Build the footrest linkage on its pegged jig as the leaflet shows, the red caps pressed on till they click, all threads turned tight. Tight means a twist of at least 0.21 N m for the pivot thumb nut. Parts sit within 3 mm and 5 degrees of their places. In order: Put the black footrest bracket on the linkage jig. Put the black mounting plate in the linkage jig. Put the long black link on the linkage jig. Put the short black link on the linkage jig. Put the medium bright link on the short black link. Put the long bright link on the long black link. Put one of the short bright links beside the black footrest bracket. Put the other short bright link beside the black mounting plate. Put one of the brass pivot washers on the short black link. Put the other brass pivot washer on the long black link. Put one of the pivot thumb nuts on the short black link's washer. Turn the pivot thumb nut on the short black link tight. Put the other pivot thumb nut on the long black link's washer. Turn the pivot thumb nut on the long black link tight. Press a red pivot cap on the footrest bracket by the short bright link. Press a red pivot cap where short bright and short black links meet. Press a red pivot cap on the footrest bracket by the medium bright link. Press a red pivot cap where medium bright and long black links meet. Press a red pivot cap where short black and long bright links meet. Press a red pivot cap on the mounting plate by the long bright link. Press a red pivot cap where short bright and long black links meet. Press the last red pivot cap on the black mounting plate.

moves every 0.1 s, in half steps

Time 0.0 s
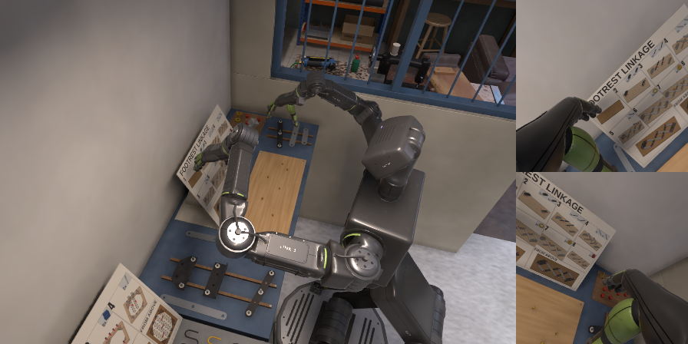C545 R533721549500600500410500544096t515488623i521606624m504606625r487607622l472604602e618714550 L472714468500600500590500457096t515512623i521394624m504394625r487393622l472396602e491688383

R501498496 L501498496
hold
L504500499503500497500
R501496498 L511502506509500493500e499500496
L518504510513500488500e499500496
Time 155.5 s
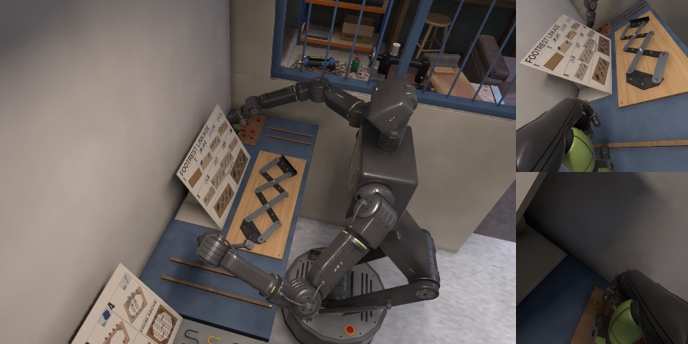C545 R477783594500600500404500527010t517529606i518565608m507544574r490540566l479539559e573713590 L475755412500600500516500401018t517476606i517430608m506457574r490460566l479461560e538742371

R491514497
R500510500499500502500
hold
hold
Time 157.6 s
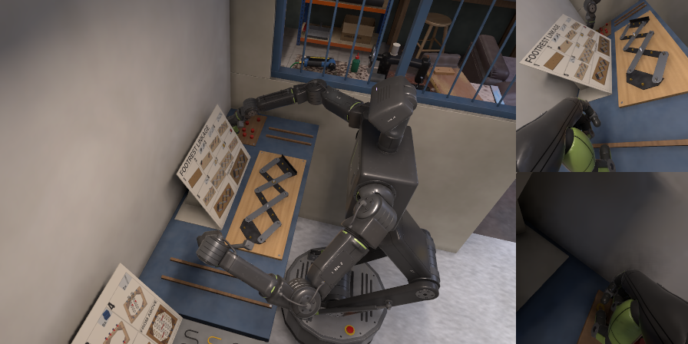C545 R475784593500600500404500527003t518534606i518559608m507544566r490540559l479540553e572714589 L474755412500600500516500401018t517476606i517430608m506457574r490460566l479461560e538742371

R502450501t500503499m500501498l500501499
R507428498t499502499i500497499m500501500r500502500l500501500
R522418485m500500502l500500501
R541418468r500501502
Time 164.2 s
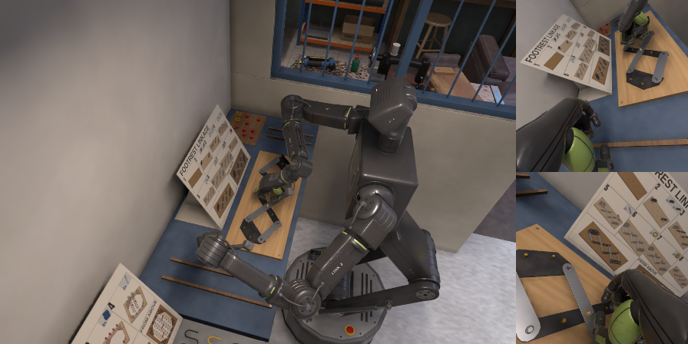C545 R518770486500600501404500527007t517532607i518562608m507544573r490541562l479538556e543712555 L474755412500600500516500401018t517476606i517430608m506457574r490460566l479461560e538742371

R502480501r500500502
Rr500500502l500500502
Rr500500502
hold
Rr500500501l501501501
Rr500499501
Rt500499501i499501502m499500501
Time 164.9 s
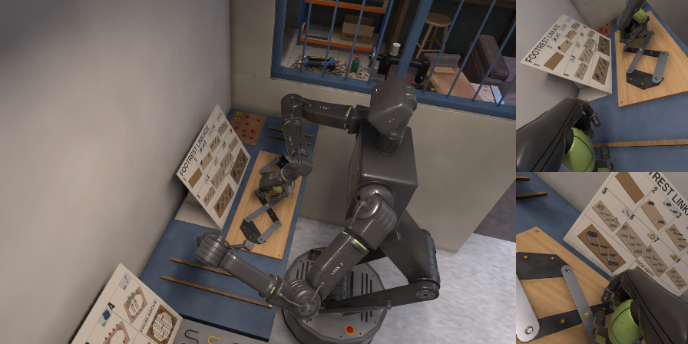C545 R518769486500600501404500527006t517532607i518562608m507544574r490541565l479539559e542711555 L474755412500600500516500401018t517476606i517430608m506457574r490460566l479461560e538742371

Rt501493509i499510511m499501512
Rt501477517i500526517m498514535
Rt499464515i505536513m499537546
Rt500466507i505528505m501558536
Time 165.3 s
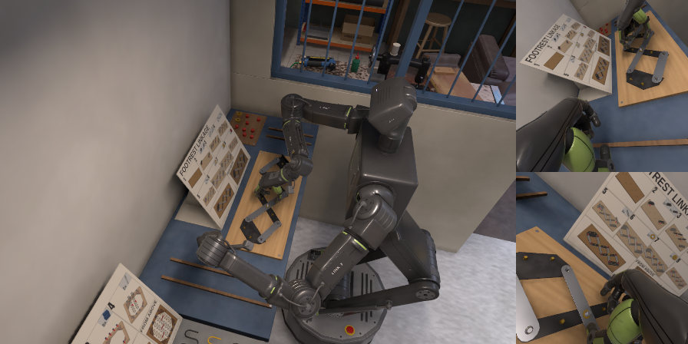C545 R518769486500600501404500527048t518510623i518589626m505556610r490540566l479539559e542711555 L474755412500600500516500401018t517476606i517430608m506457574r490460566l479461560e538742371

Rt498479500i505514500m502547516
Rt498491498i503506498m501528502
hold
hold
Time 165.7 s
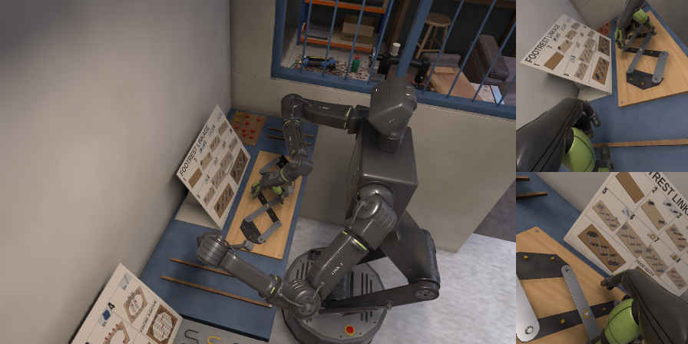C545 R518769486500600501404500527096t516489623i524602626m506605625r490540566l479539559e542711555 L474755412500600500516500401018t517476606i517430608m506457574r490460566l479461560e538742371

Rt499499500m500501500
hold
hold
hold
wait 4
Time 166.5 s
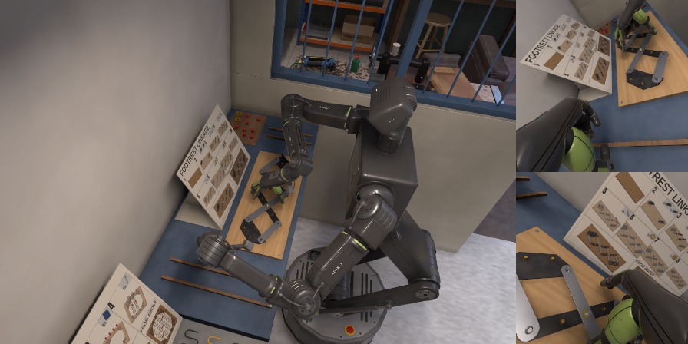C545 R518769486500600501404500527096t515488623i524602626m506606625r490540566l479539559e542711555 L474755412500600500516500401018t517476606i517430608m506457574r490460566l479461560e538742371

R501474509500502500500t500506502i500499500m500496500e501480509
R498452523500504500500t500517502i500491500m500488500e506464519
R492454552500508500500m500488500
R485472584500510500500i500494499m500488500
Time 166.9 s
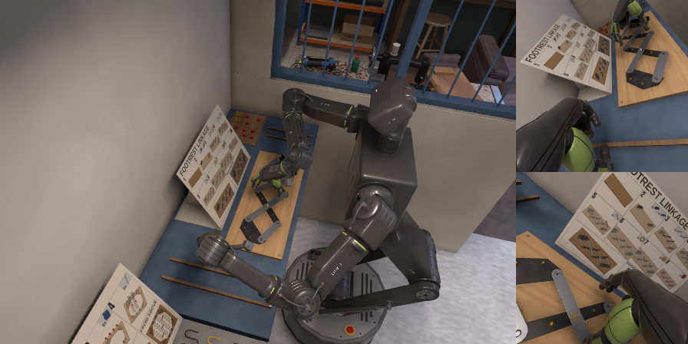C545 R517762491500600501405500530078t515502625i523593626m506596625r490540566l479539559e544706560 L474755412500600500516500401018t517476606i517430608m506457574r490460566l479461560e538742371

R481488602500510500500t500507499i500493499m500488500
R482496606500510500500t500509499i500491499m500488500
R482498606500510500500t500510500i500490500m500488500e563494579
R481498603500510500500t500511500i500488500m500488500e566488572
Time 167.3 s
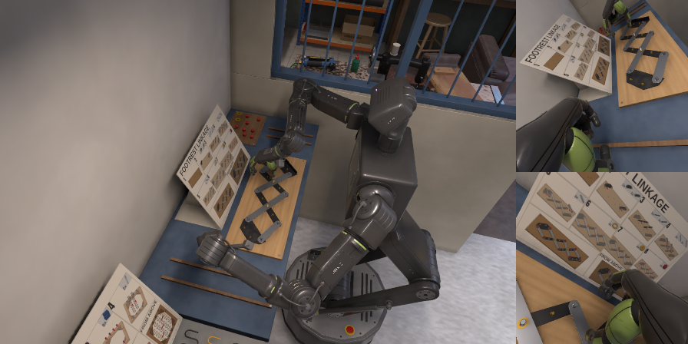C545 R513761514500600500407500537056t515512624i523583625m506581625r490540566l479539559e557705578 L474755412500600500516500401018t517476606i517430608m506457574r490460566l479461560e538742371

R481498603500510500500t500510500i500488500m500490500
R483498604500510500500t500508500i500495500m500495500
R480496605499510502500t500502500i500495500m500497500
R480498605499510502500t500499500i500499500
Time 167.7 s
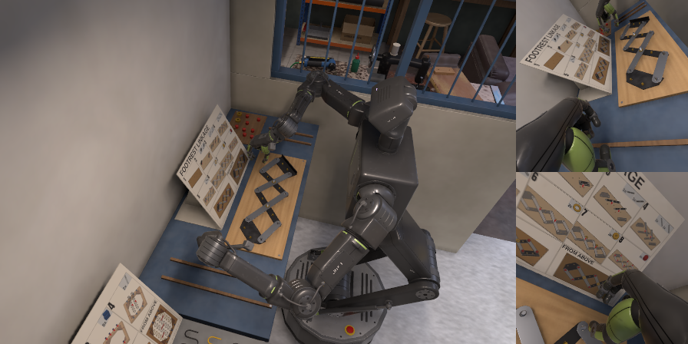C545 R509761536500600500410500544036t515522625i523573626m506572625r490540566l479539559e572704590 L474755412500600500516500401018t517476606i517430608m506457574r490460566l479461560e538742371

R481500603500510500500t500504499i500495499m500496499
R481498603500510500500t500501500i500499500m501500500e552496527 Le497500501
R481498603502510501500t501506499i500497499m500498499e547494523
R481496603501510503500t500499500i500501500m500501500e539498516
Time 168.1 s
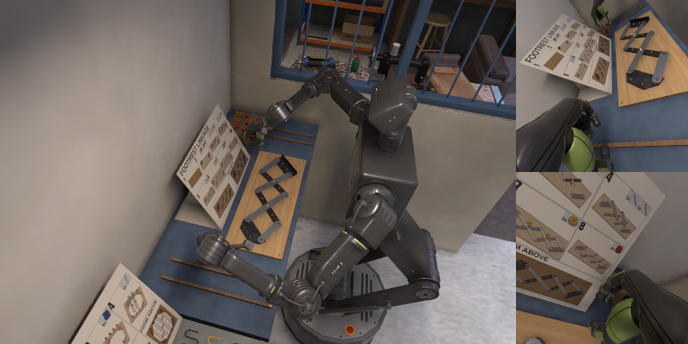C545 R504761558500600500413500550032t515524624i523570625m506570625r490540566l479539559e583704596 L474755412500600500516500401018t517476606i517430608m506457574r490460566l479461560e538742371

R481498603499510502500t500499500e537500515
R481498603500510500500m500501501
R481496603502510501500
R481498603502510501500
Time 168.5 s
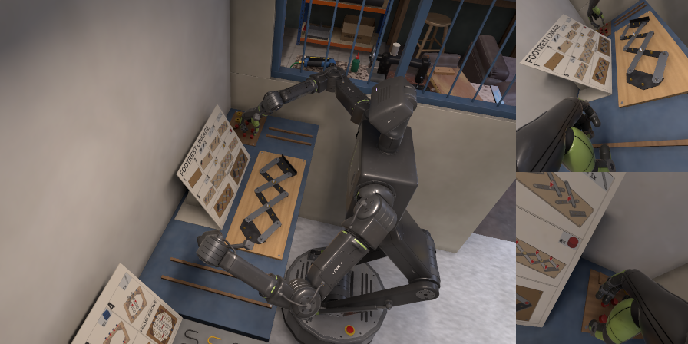C545 R500761581500600500417500556033t515523624i523571625m506571625r490540566l479539559e590704599 L474755412500600500516500401018t517476606i517430608m506457574r490460566l479461560e538742371

R481498603499510502500
R481498602499510502500
R481496603502510501500e492498497
R481496603502510501500e484496497
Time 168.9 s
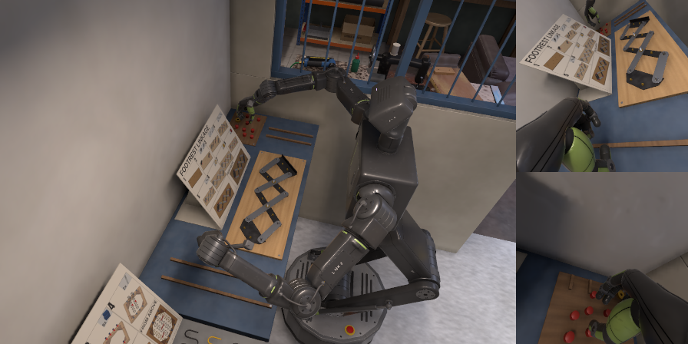C545 R496761604500600500422500562033t515523624i523571625m506571626r490540566l479539559e591705599 L475755412500600500516500401018t517476606i517430608m506457574r490460566l479461560e538742370

R479498601502510501500e479502495
R481500602502512501500e472508490
R479498601501510503500e462506487
R481504597499510502500e452510479
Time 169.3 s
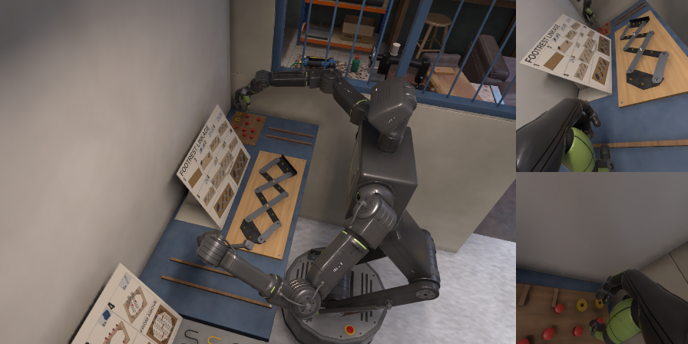C545 R492761626500600500427500568033t515523624i523571625m506571625r490540566l479539559e585705597 L474755412500600500516500401018t517476606i517430608m506457574r490460566l479461560e538742371

R485524578502508501500e453516477
R491544550502506501500
R495548526
R499542508
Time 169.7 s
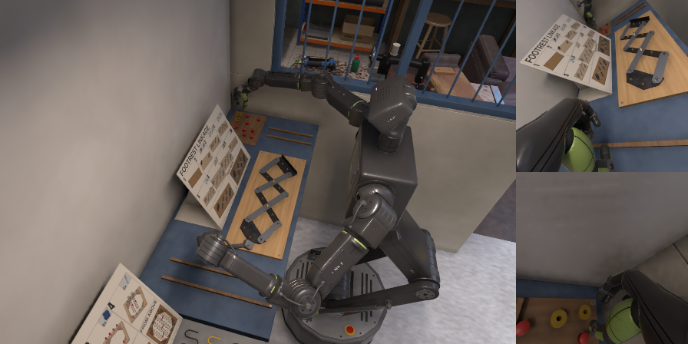C545 R489769639501600500430501571033t515523624i523571625m506571625r490540566l479539559e577710593 L474755412500600500516500401018t517476606i517430608m506457574r490460566l479461560e538742370

R501522498
hold
hold
hold
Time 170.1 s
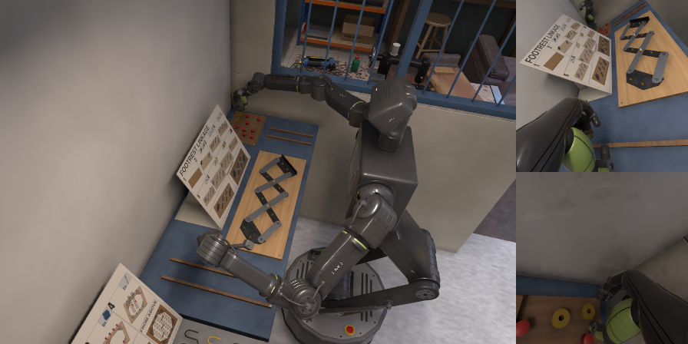C545 R489772639500600500430500571033t515523624i523571625m506571625r490540566l479539559e576711592 L474755412500600500516500401018t517476606i517430608m506457574r490460566l479461560e538742370

hold
hold
R502496494
hold
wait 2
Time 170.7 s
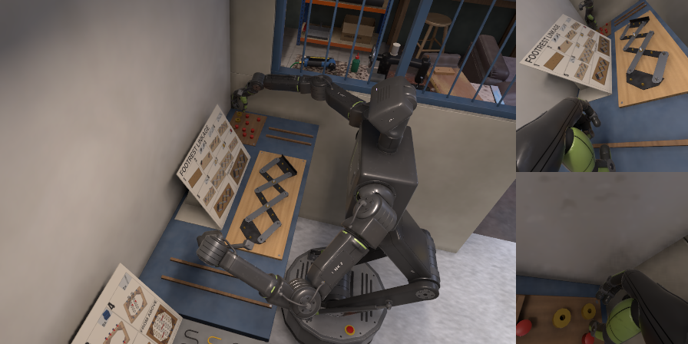C545 R489772638500600500430500571033t515523624i523571625m506571626r490540566l479539559e576711593 L475755412500600500516500401018t517476606i517430608m506457574r490460566l479461560e538742370

R497516497
R494534494
R496536494
R499524497
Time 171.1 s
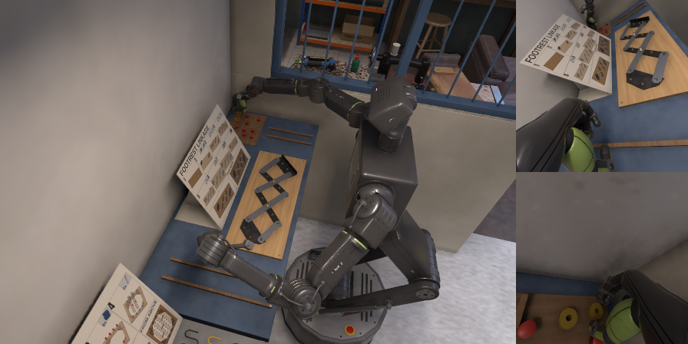C545 R488778637500600500430500571033t515523624i523571625m506571626r490540566l479539559e574714591 L474755412500600500516500401018t517476606i517430608m506457574r490460566l479461560e538742370

R504510499
R503500497
hold
hold
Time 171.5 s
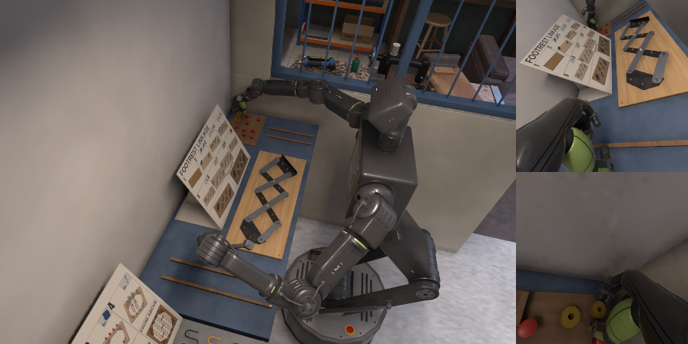C545 R488779637500600500430500571033t515523624i523571625m506571626r490540566l479539559e574715591 L475755412500600500516500401018t517476606i517430608m506457574r490460566l479461560e538742370

Rt500505500i500496500m500495499
Rm500495499
Rm500495500
Rt500504500i500496500m500496500
